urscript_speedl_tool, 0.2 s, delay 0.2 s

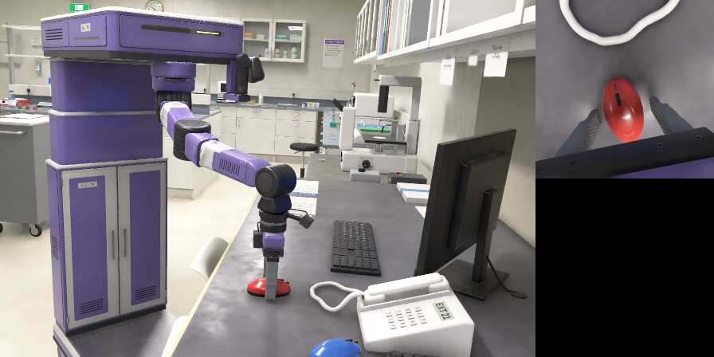R 27 508 1115, -1 100 0, 6 1 -100, 81. Camera 1376, 1 21 98, 100 -5 0

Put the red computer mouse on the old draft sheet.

speedl(in_tool([0.000, -0.003, 0.004, -0.04, 0.01, 0.00]), a=5)
rq_move(159)
